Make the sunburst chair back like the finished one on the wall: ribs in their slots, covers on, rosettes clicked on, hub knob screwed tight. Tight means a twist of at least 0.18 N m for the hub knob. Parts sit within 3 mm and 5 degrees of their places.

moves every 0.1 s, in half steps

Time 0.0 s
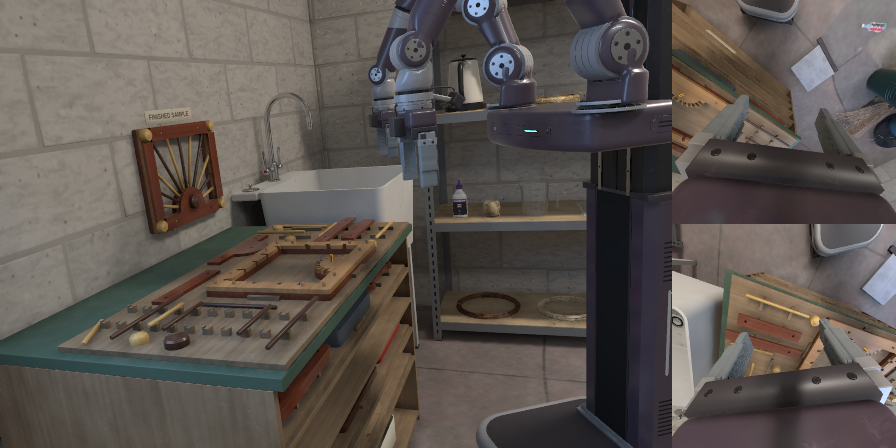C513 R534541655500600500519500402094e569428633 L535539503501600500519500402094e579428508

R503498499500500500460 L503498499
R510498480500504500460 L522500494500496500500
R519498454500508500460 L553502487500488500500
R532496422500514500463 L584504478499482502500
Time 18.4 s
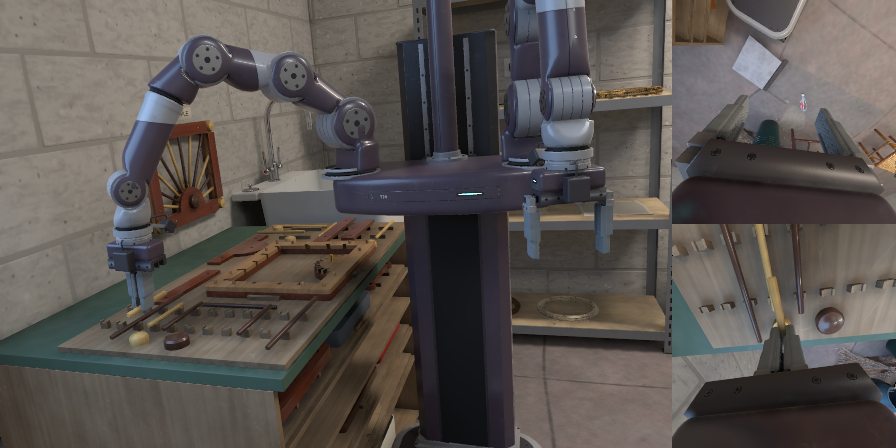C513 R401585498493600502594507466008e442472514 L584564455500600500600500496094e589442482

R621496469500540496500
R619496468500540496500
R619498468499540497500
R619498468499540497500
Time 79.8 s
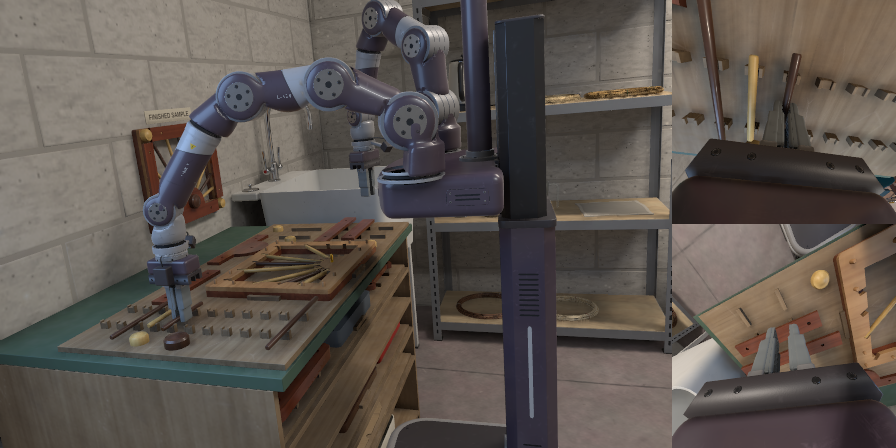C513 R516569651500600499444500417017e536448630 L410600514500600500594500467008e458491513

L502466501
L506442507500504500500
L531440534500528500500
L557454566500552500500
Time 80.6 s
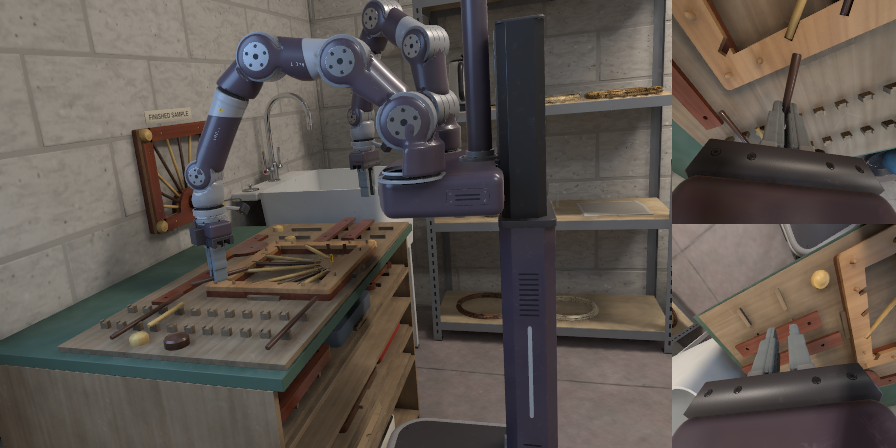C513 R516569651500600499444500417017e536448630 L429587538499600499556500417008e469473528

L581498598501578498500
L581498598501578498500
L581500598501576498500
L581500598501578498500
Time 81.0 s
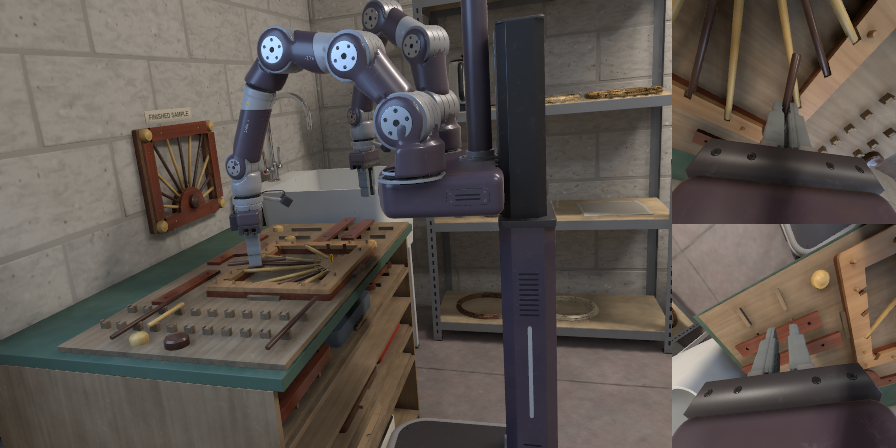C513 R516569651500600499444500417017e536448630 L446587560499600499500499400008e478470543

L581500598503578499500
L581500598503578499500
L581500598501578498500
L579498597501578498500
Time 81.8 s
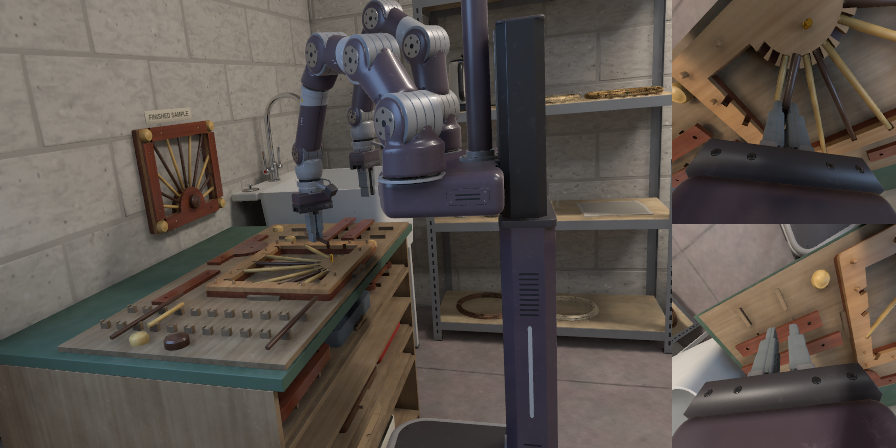C513 R516569651500600499444500417017e536448630 L479587602500600499409499459008e500472568

L545510553503542499500
L531518534502530501500
L517520518500516500500
L507516505
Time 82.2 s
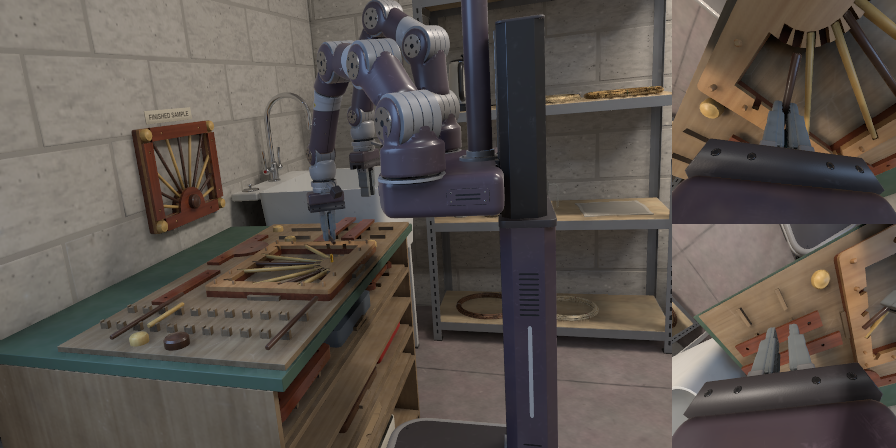C513 R516569651500600499444499417017e536448629 L486590610500600499402500481008e504477573

L503510499
L501502498
hold
hold
hold
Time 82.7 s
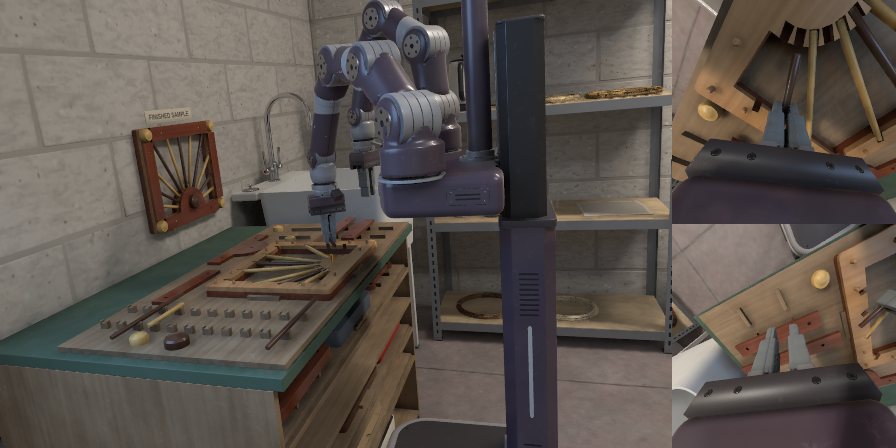C513 R516569651500600499444499417017e536448629 L486592611500600500402500482008e504478573

L502508484
L504518469
L503520471
L502520479
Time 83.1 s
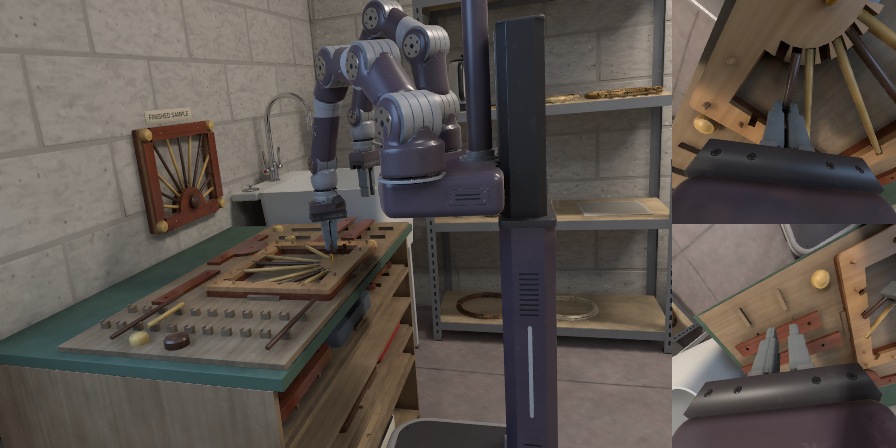C513 R516569651500600499444499417017e536448629 L487596606500600500402500482008e503479573

L500518489
L502518496
L501512498
L501502498
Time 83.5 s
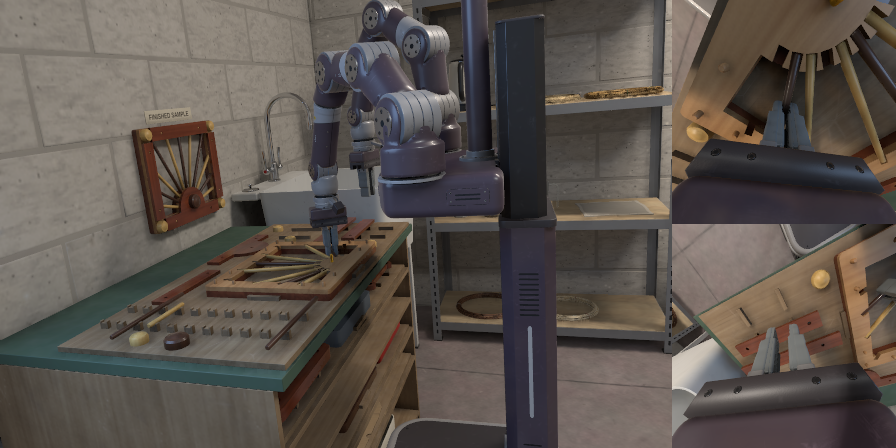C513 R516569651500600499444499417017e536448630 L487599605500600500402500482008e502481574

hold
hold
L501498498502500501510
L501492498502500501509
L501466498
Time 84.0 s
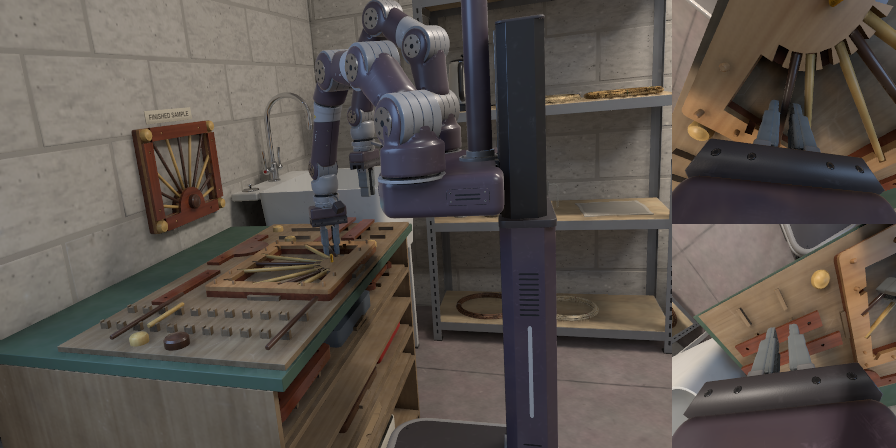C513 R516569651500600499444499417017e536448630 L487597605500600500402500482017e503481573

L497440492500496500500
L472436467501474498500
L444450442501450498504
L421472423498434499500
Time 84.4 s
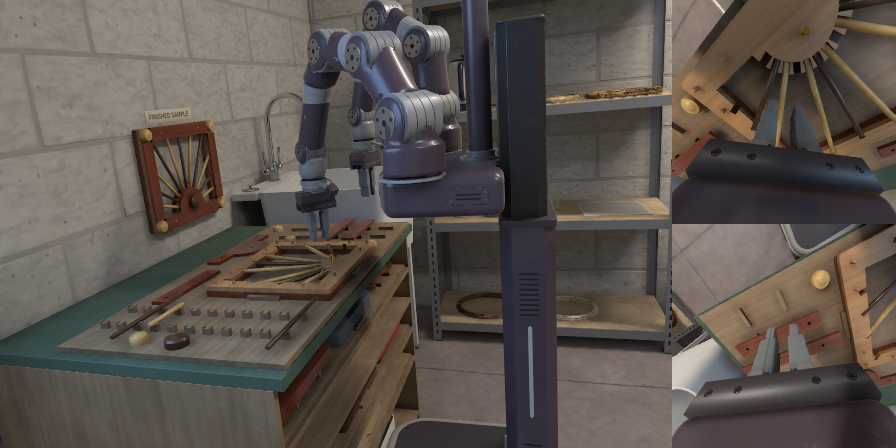C513 R517569651500600499444499417017e536448630 L478585597500600501410501457021e500470565

L414492413498426499500
L410498409500420500500
L410500407498420499500
L410500407498420499500
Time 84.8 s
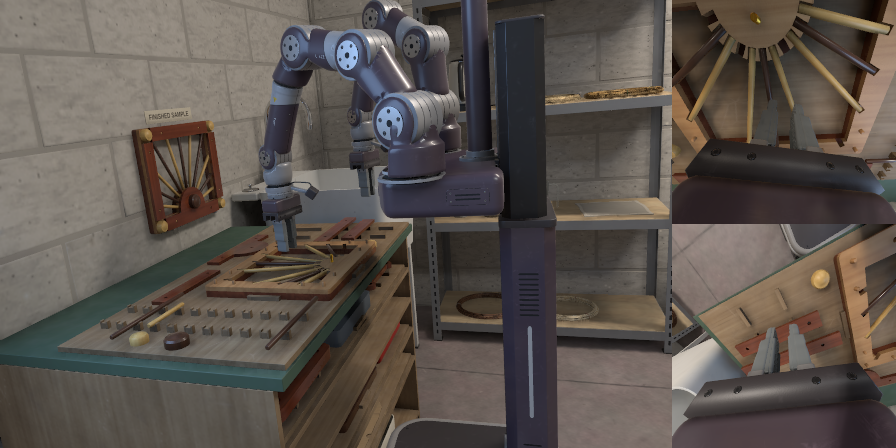C513 R516569651500600499444499417017e536448630 L458585577501600501450501413021e487469554

L410500409499422502500
L410500409499422502500
L410498407497422501500
L408498407497420501500
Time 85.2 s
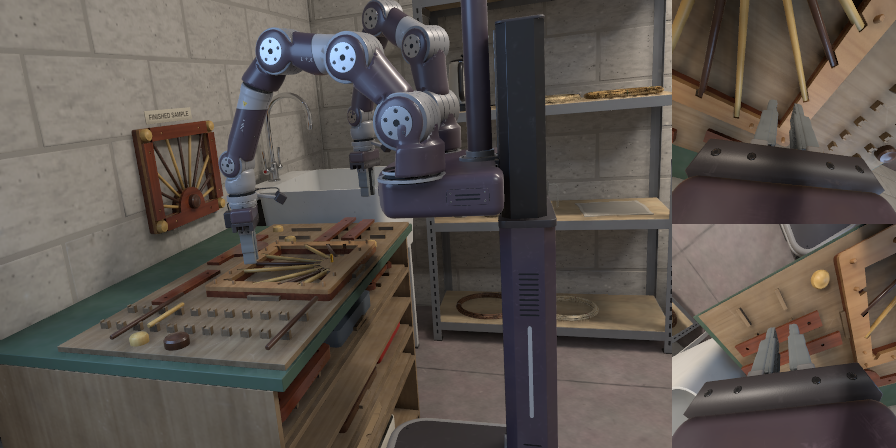C513 R516569651500600499444499417017e536448630 L438585557501600501508501400021e476470541

L410500409499420502500
L411500410499422502500
L410500409500422500500
L410500409500422500500
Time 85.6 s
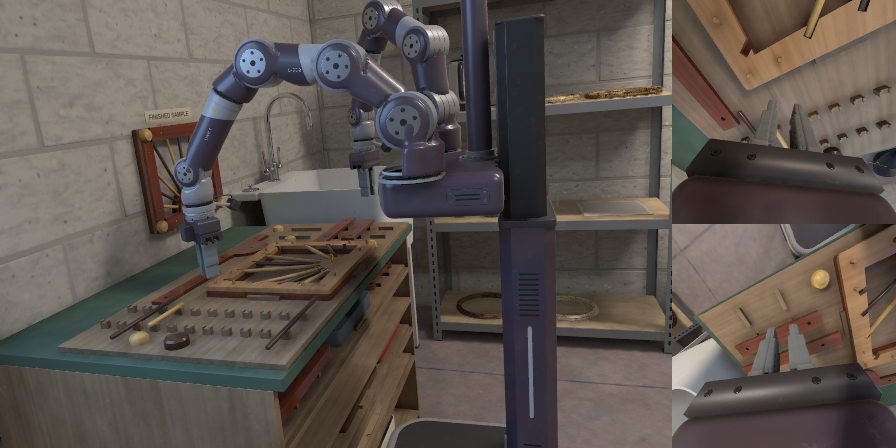C513 R516569651500600499444499417017e536448630 L419585537501600502563501423021e466476528

L411500410497422501500
L417502417497428501500
L428508427499438502500
L454520453499460502500
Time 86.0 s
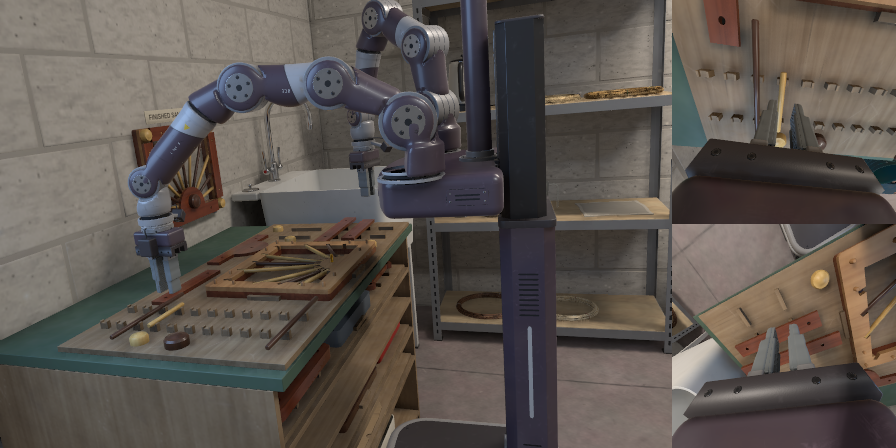C513 R516569651500600499444500417017e536448630 L402587521501600501593500463021e458487517

L480528479499482502500
L494520493
hold
hold
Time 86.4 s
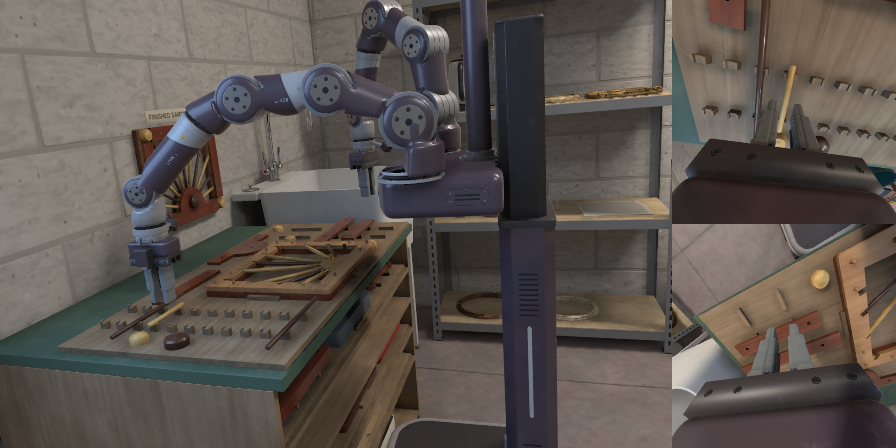C513 R516569651500600499444500417017e536448630 L401591519500600501594500467021e457492515

hold
hold
L501516492497500501500
L500534485
L500540489498500499500
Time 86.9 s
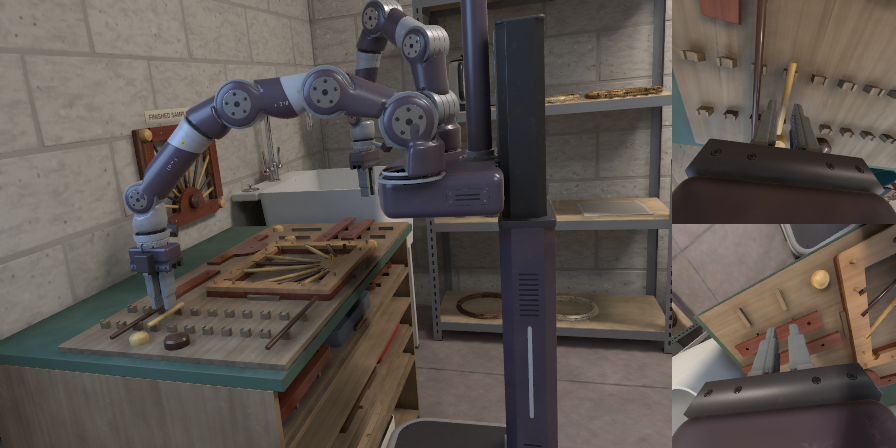C513 R516569651500600499444499417017e536448630 L401595518500600500594500467021e456495515

L500534496
L503520499
L503504499499500502479
hold
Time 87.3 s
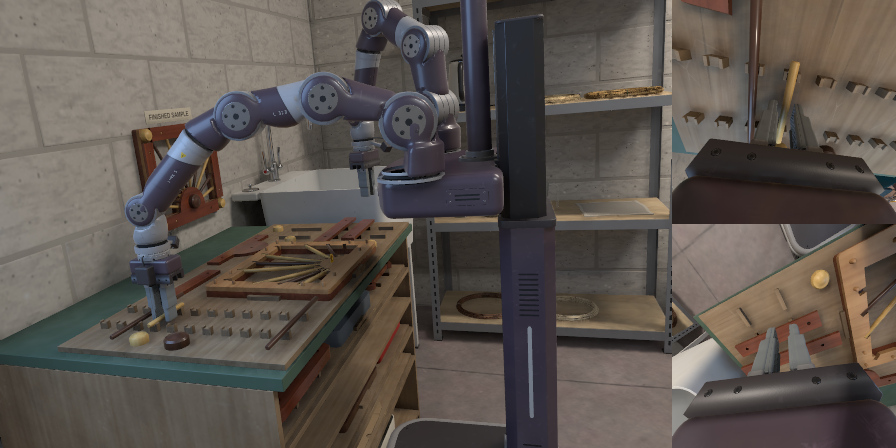C513 R516569651500600499444500417017e536448630 L400600517500600499594499467016e455499515

hold
hold
L501494498
L503470499
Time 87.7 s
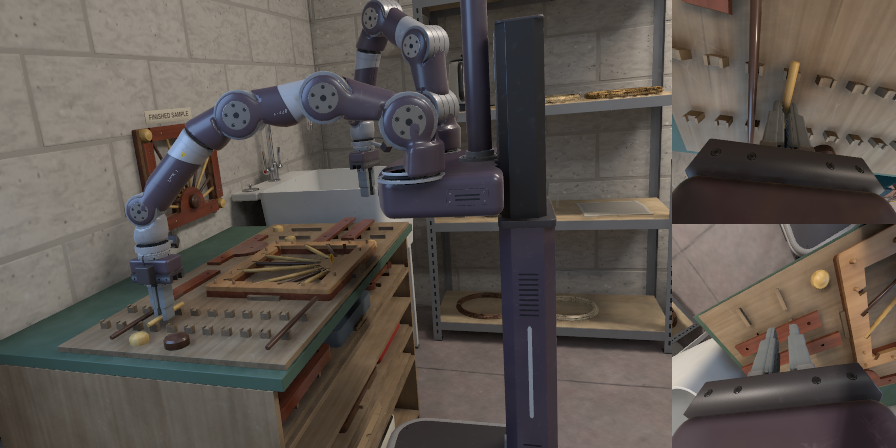C513 R516569651500600499444500417017e536448630 L400599517500600499594500467008e455499515

L507444505
L532440528500498500500
L559452552501494498500
L578472568501494498500
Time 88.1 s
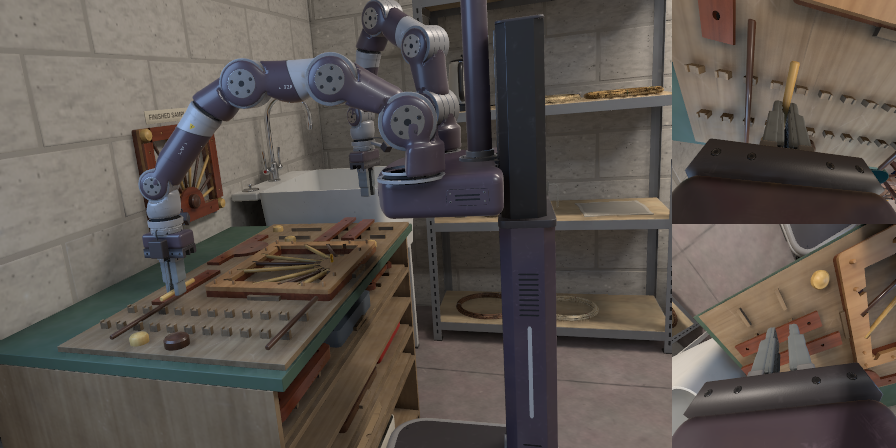C513 R516569651500600499444500417017e536448630 L409587525499600499595501469008e460485518

L587490579501494498500
L592498583501492498500
L592500581501492498500
L593500579501492498500
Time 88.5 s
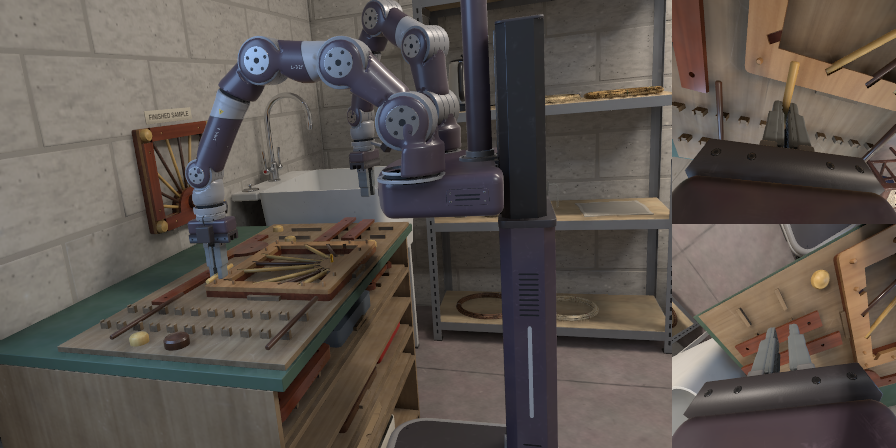C513 R516569651500600499444500417017e536448630 L428587543499600498597500474008e468475530

L592502581503492499500
L592502583503494499500
L590500580501494498500
L590500580501492498500
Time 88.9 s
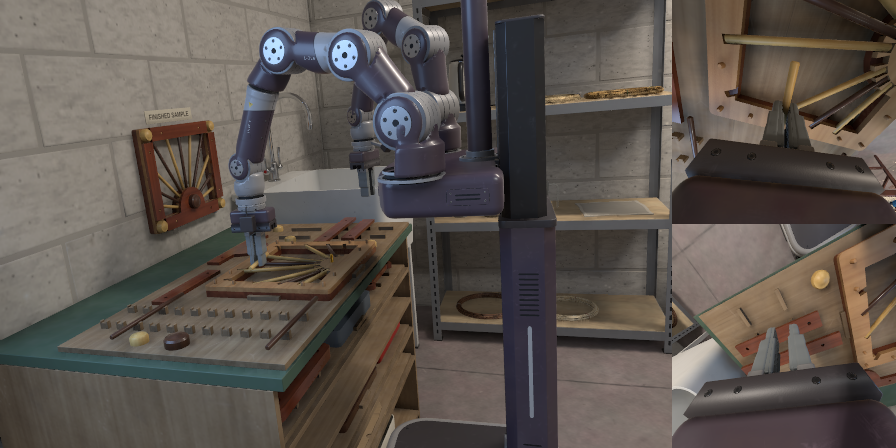C513 R516569651500600499444500417017e536448630 L448587561499600498598500480008e478470542

L592500581503492499500
L590500580503492499500
L590500580501494498500
L590500580501494498500
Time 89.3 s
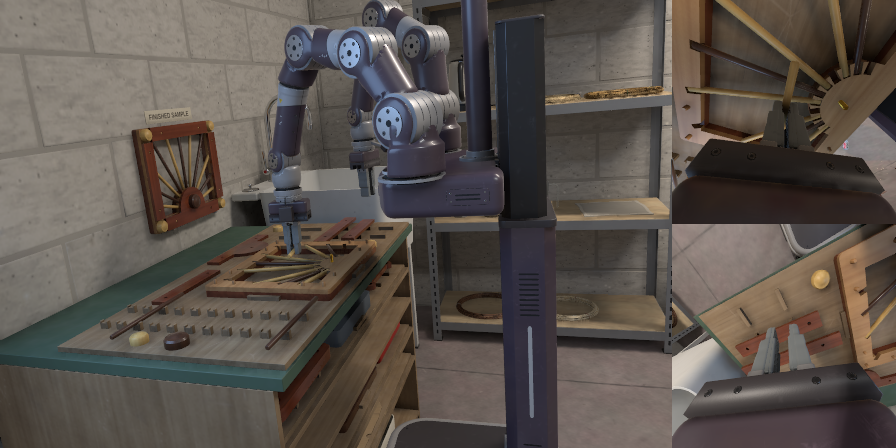C513 R516569651500600499444500417017e536448630 L467587579499600498599501485008e489469554

L591500578503492499500
L589500577503492497500
L583500573503494497500
L573500564501494498500
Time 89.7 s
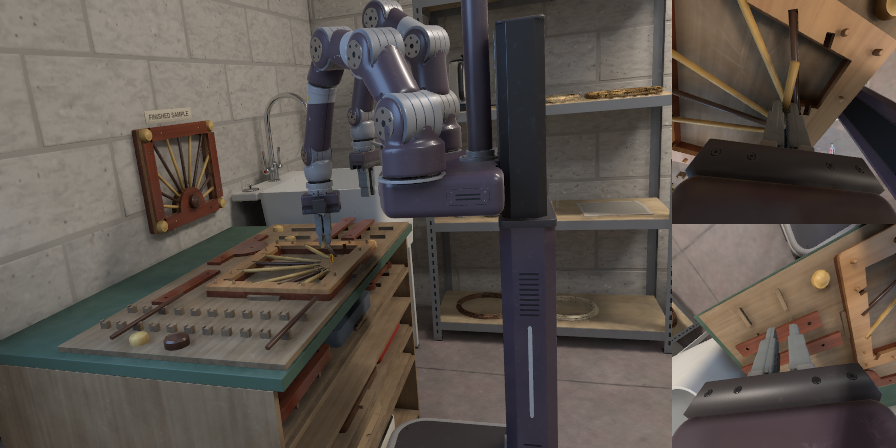C513 R516569651500600499444500417017e536448630 L486588595499600499599501490008e502469565

L562502553
L548510541503496499500
L532518528
L516520513
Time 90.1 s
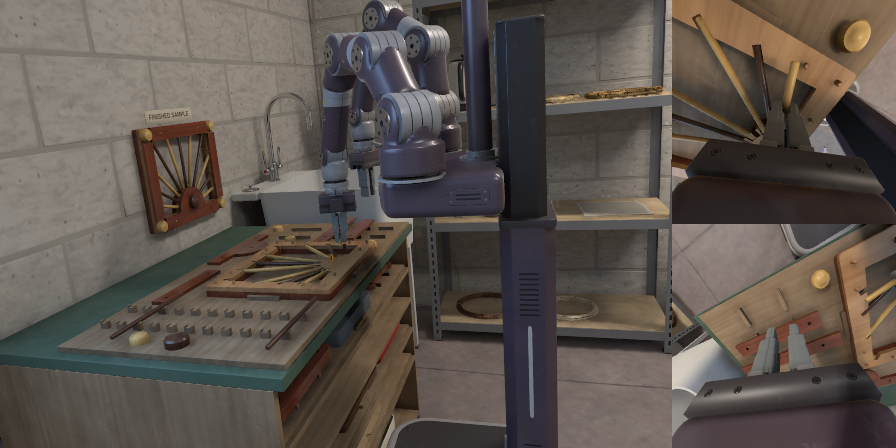C513 R516569651500600499444499417017e536448629 L494591604500600499600500492008e508473570

L506518502
hold
L501502498
hold
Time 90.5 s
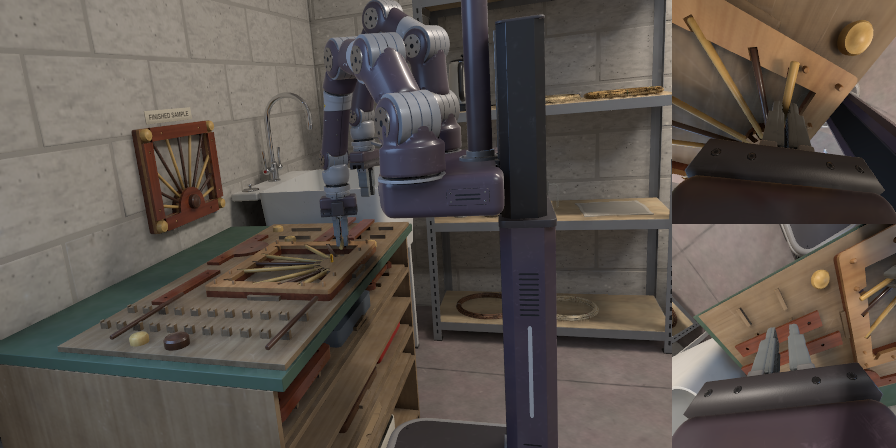C513 R516569651500600499444499417017e536448629 L495593604500600500600500492008e508475572

hold
hold
L500508489498500499500
L501516481
L502518484
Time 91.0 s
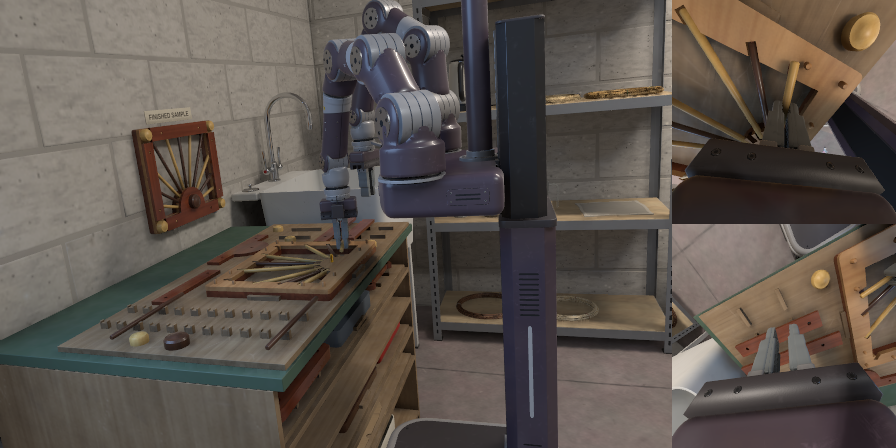C513 R516569651500600499444499417017e536448630 L495595602500600499600500492008e508476572

L501516492
L500516496
L501514498
L501508498
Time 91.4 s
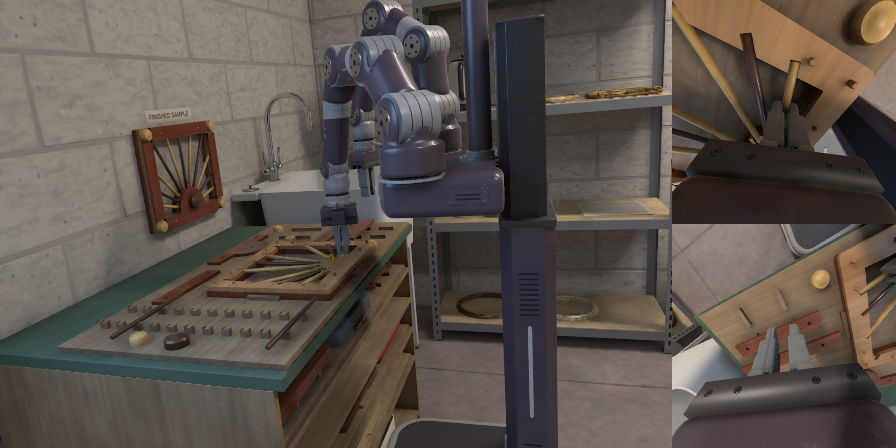C513 R516569651500600499444499417017e536448630 L495599601500600499600500492008e507479573

hold
hold
L501500498500500500510
L501494498500500500509
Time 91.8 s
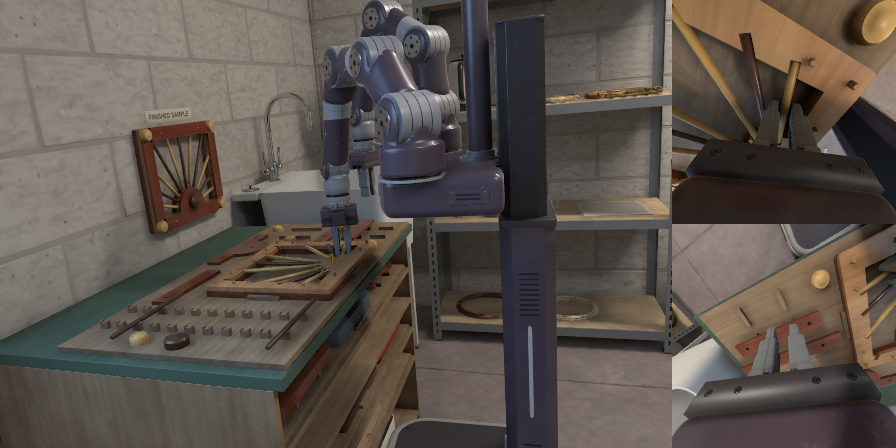C513 R516569651500600499444499417017e536448630 L495599601500600498600500492018e507479573

L501468498
L498442495500504500500
L475438472500524500500
L445446450501550498504
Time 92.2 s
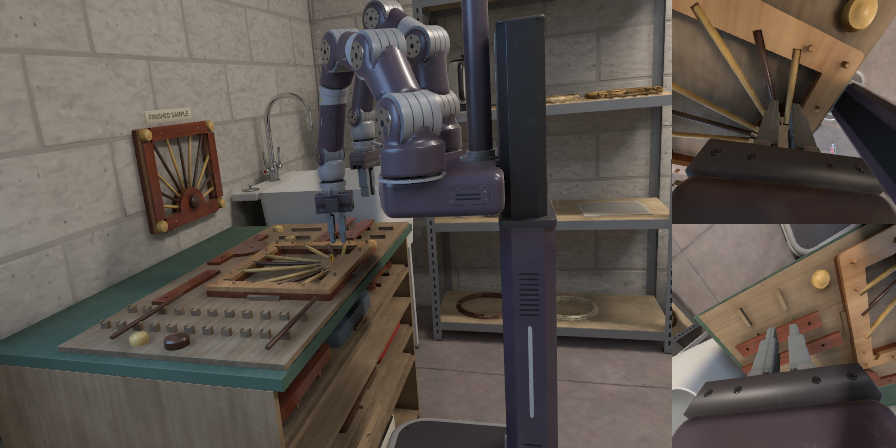C513 R517569651500600499444499417017e536448630 L490587597500600499598500479017e507471568

L423466430499570497500
L412490419496578498500
L408498417496582498500
L410500418498584499500
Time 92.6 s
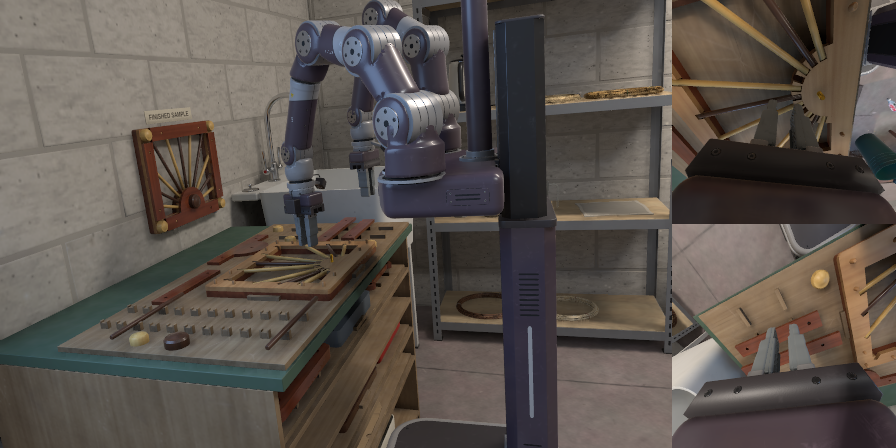C513 R516569651500600499444499417017e536448630 L471585581502600498569497428021e495467557

L407500415497584501500
L407498415496584500500
L407498415496584500500
L407500415496584500500
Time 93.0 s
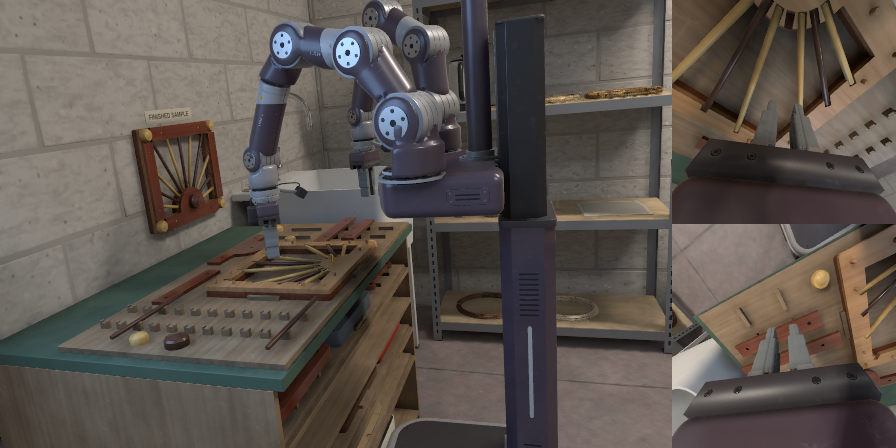C513 R516569651500600499444499417017e536448630 L451585562501600496512496401021e483468546

L407500417497584503500
L405500414497584503500
L407498415495584502500
L407498417495584502500
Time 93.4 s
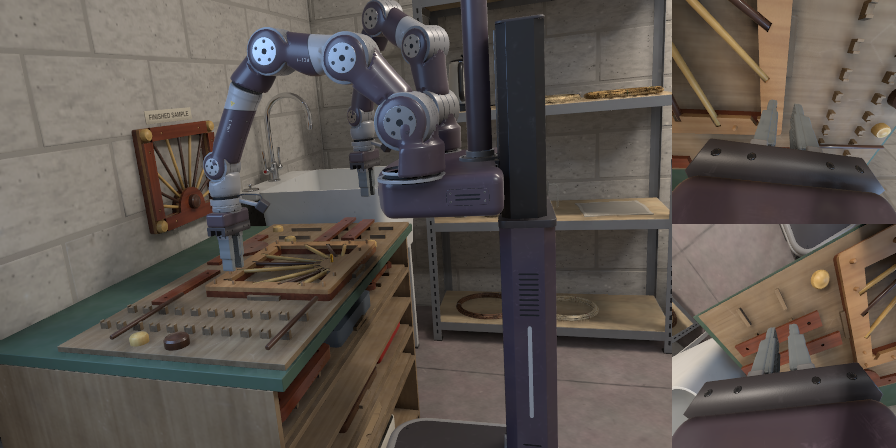C513 R516569651500600499444499417017e536448630 L431585544498600495450495414021e472471534

L405498416496584505500
L405498416498584506500
L408498419497584503500
L408500419496584505500
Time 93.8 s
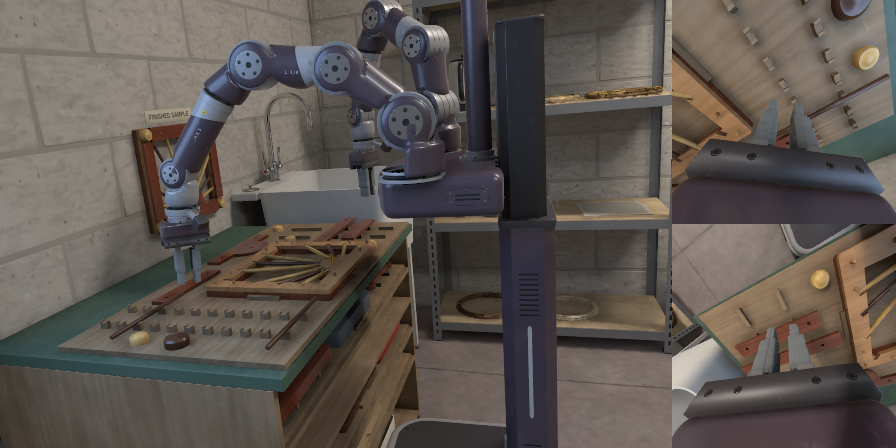C513 R516569651500600499444499417017e536448630 L410585526494600497408493462021e464477522

L406500418498584506500
L410498420498582504500
L416502425498576504500
L428508438500564506500
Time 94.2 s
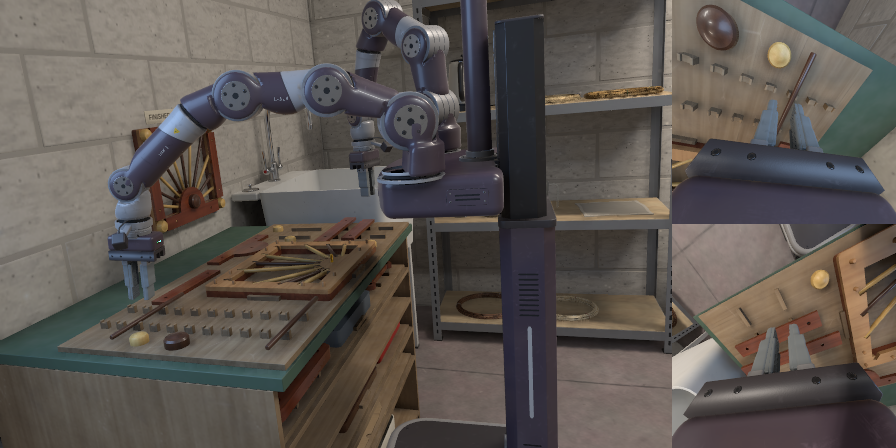C513 R516569651500600499444499417017e536448630 L391585509492600502402491520021e456490511

L455520462500540504500
L483528484499518502500
L496520494
hold
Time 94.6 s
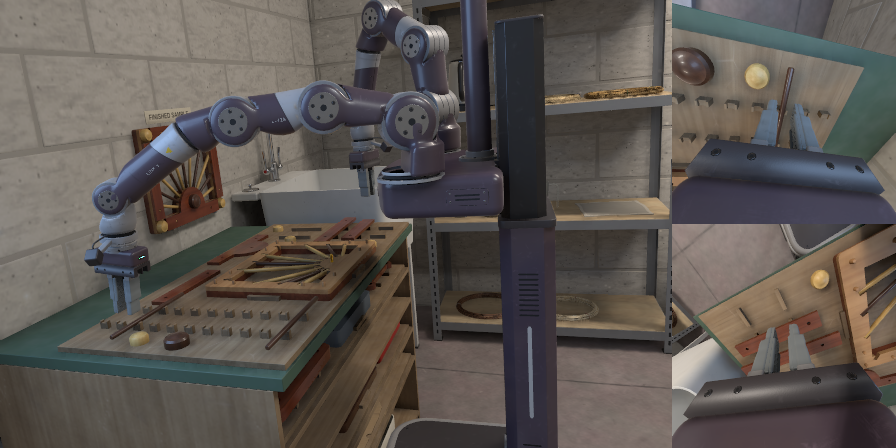C513 R516569651500600499444500417017e536448629 L386590506491600503406491533021e454502507

hold
hold
hold
L498520499501500503500
L494540500
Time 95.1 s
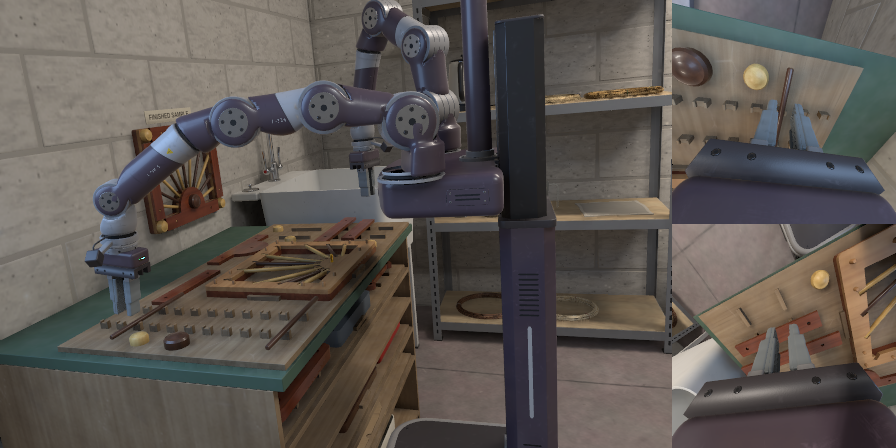C513 R516569651500600499444500417017e536448630 L386592506490599503406490533021e454503507

L494542500
L497536501
L500522500
L502504501500500500479
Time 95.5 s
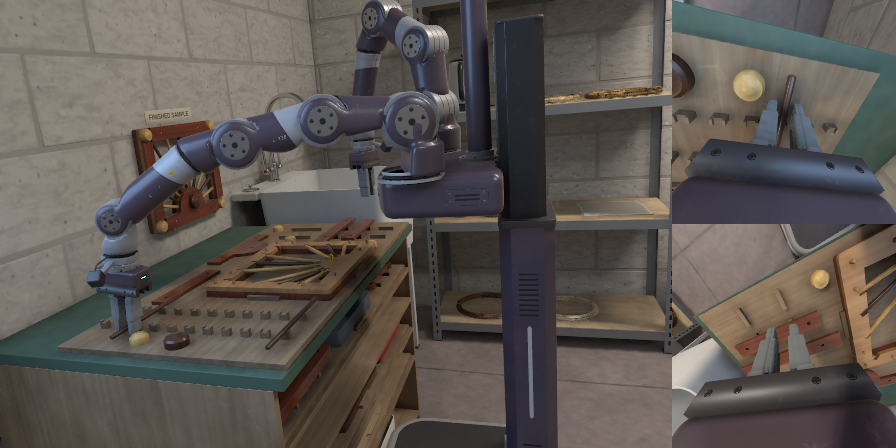C513 R516569651500600499444500417017e536448630 L385600506490599504406489533021e453512507

hold
L502498501
hold
hold
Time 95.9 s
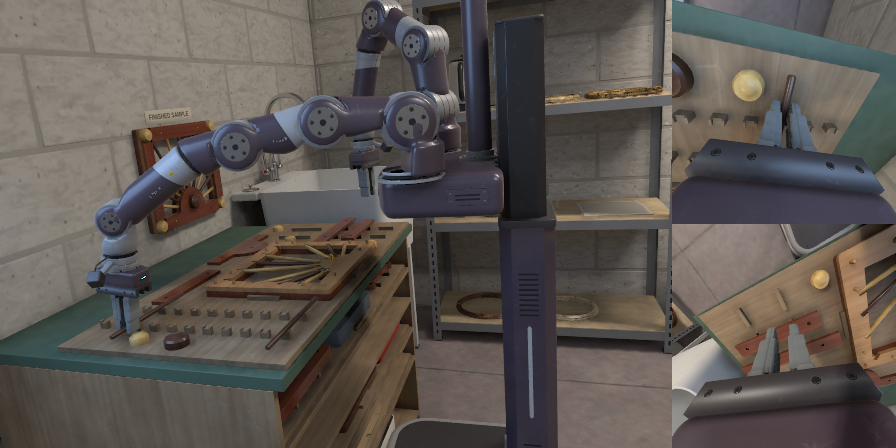C513 R516569651500600499444500417017e536448630 L385600506490599504406490533009e453513507

hold
L503492499
L503470499
L507446505500502500500
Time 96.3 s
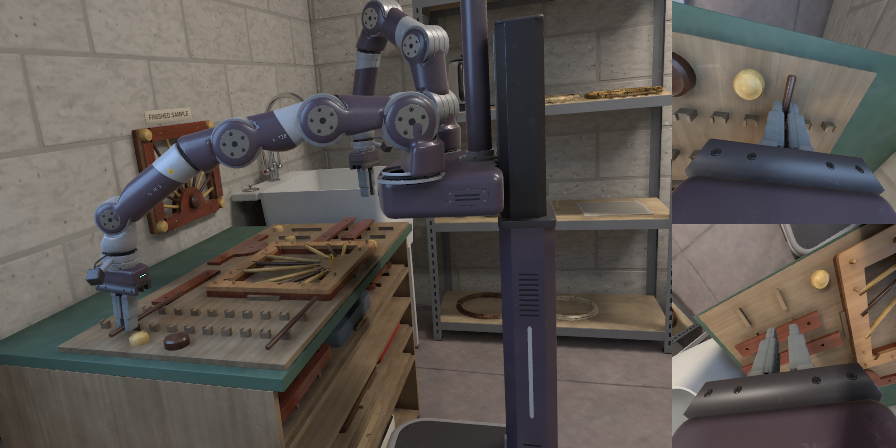C513 R516569651500600499444500417017e536448630 L385597506490599504406489533008e453510507

L527440530498516499500
L551450560499530497500
L567470579498540495500
L576488589498548495500
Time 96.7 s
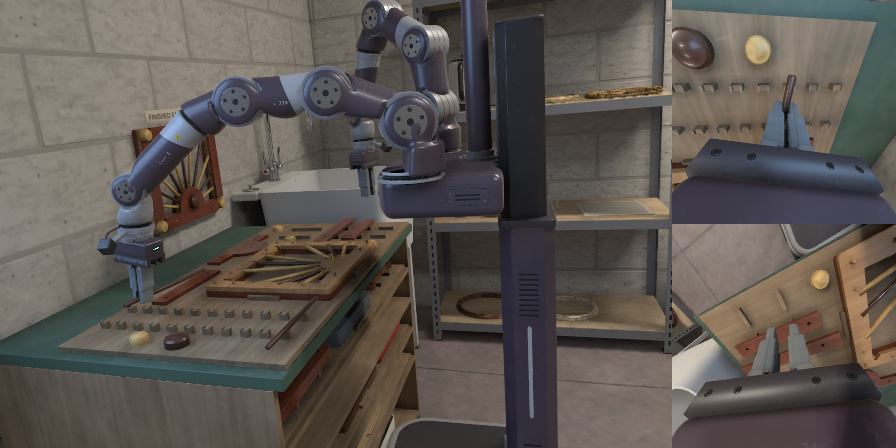C513 R516569651500600499444500417017e536448630 L394587517492600504414491551008e456491513

L579498593498550495500
L581500593498550495500
L579500593496548494500
L577500592495548496500
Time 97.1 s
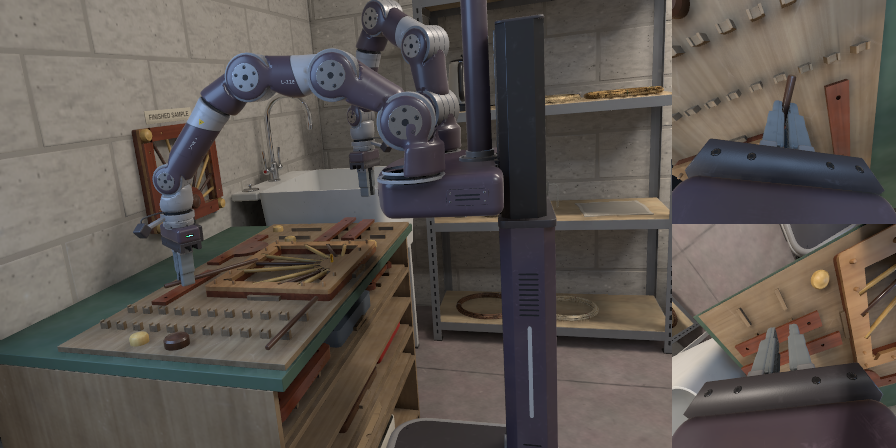C513 R516569651500600499444500417017e536448630 L411587538496600503439495579008e462482526

L574500588497548497500
L570498583497544497500
L563500573497540497500
L553502560499534497500
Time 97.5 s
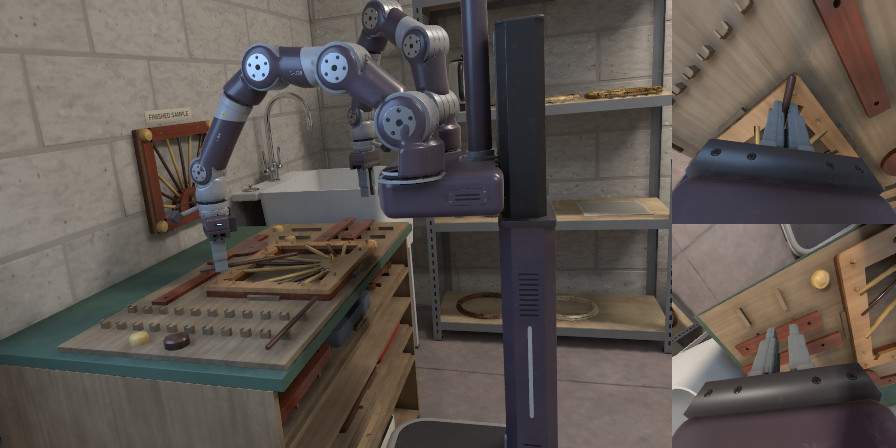C513 R516569651500600499444500417017e536448630 L425587556498600501468499595008e469477538

L539510546499524497500
L527520530498516499500
L514522514500508500500
L505516504
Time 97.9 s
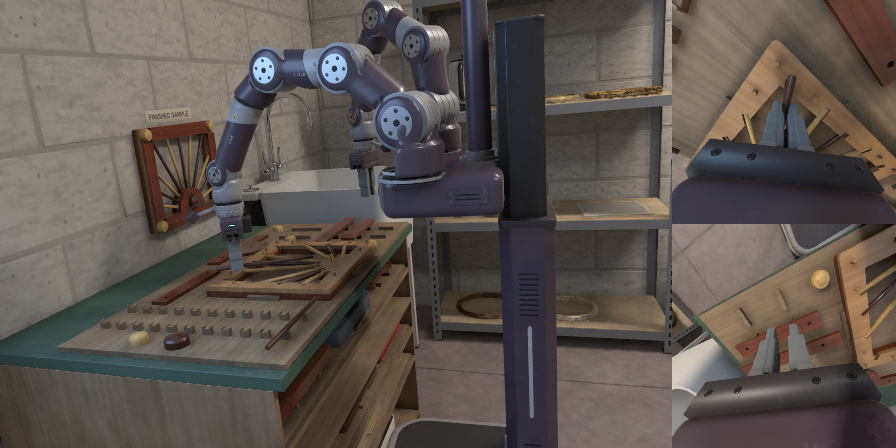C513 R516569651500600499444499417017e536448630 L431591563499600500481500598008e471479543

L500508500
L501502498
hold
hold
hold
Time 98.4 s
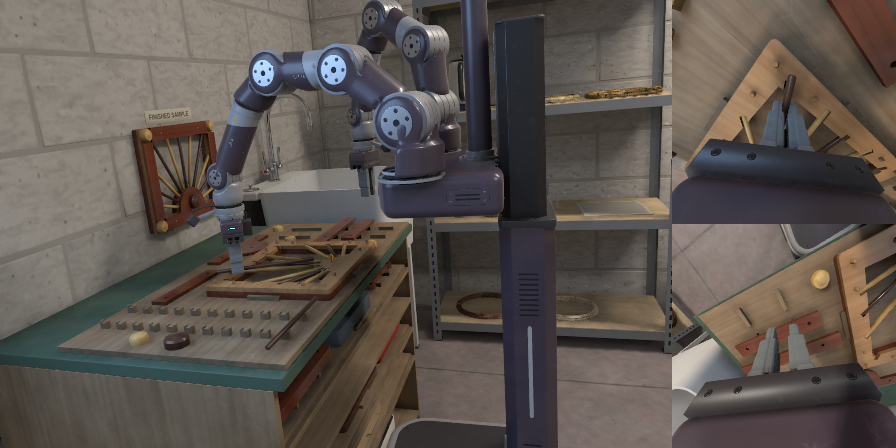C513 R516569651500600499444499417017e536448630 L431592563499600500481500598008e470480543

L513508501500502500500
L523518501501502498500
L520520499
L509518499
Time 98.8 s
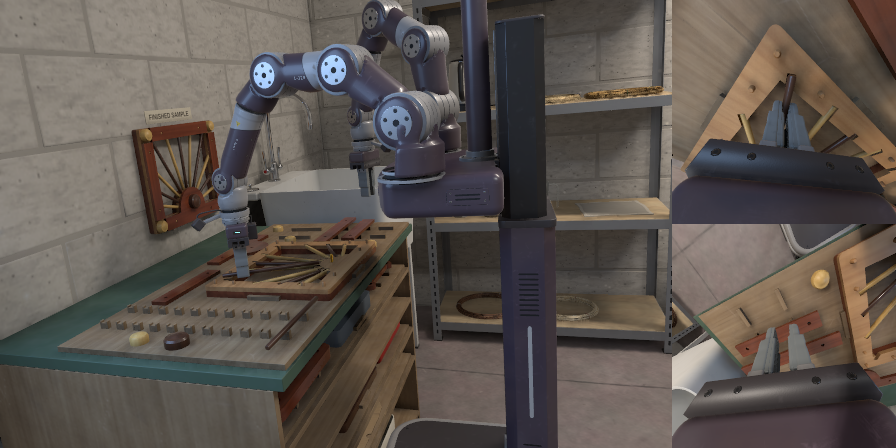C513 R516569651500600499444499417017e536448630 L435595564500600500482500598008e471482544

L503516499
L501514498
L501510498
hold
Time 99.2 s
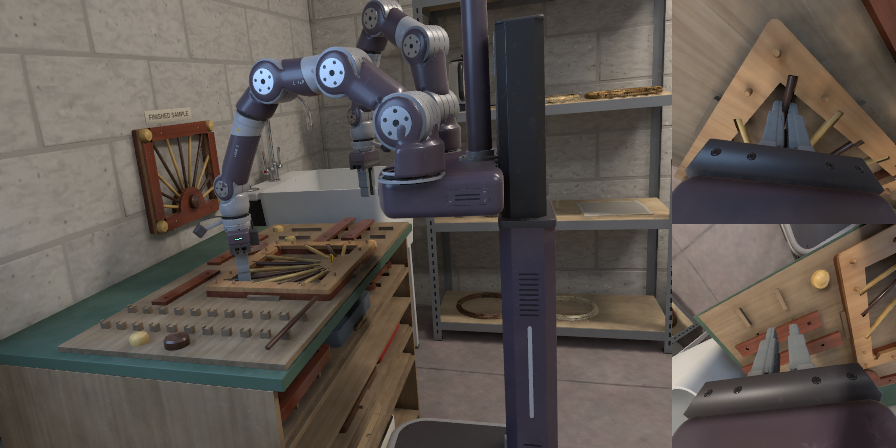C513 R516569651500600499444499417017e536448630 L435599564501600500482500598008e470484545

hold
L501496498500502500510
L501492498500502500509
L501466498
